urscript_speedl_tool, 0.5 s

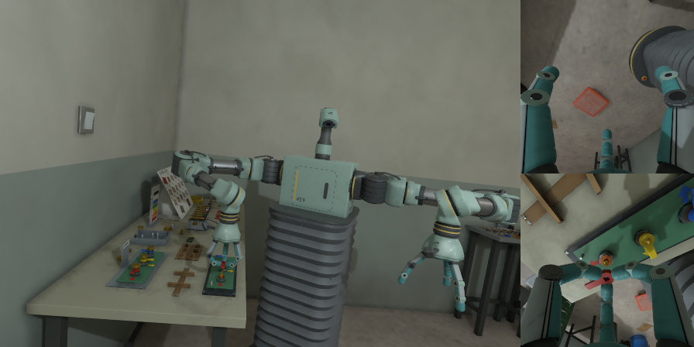R -75 419 919, 0 100 0, 84 0 54, 16, tips 0 -17 132, 14 7 132, -14 7 132. L 515 338 743, 0 100 0, -93 0 37, 142, tips 0 82 147, 71 -41 147, -71 -41 147. Base. Camera 488, 1 11 99, 99 -11 0

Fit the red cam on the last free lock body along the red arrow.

speedl(in_tool([0.001, -0.002, 0.014, 0.00, 0.00, -0.02]), a=5) # right
rq_move(253) # right
set_thumb([0.000, 0.000, 0.000]) # right
set_index([0.000, 0.000, 0.000]) # right
set_middle([0.000, 0.000, 0.000]) # right
speedl(in_tool([0.000, 0.000, 0.000, 0.00, 0.00, 0.00]), a=5) # left
rq_move(0) # left
set_thumb([0.000, 0.000, 0.000]) # left
set_index([0.000, 0.000, 0.000]) # left
set_middle([0.000, 0.000, 0.000]) # left
set_base([0.000, 0.000, 0.000])
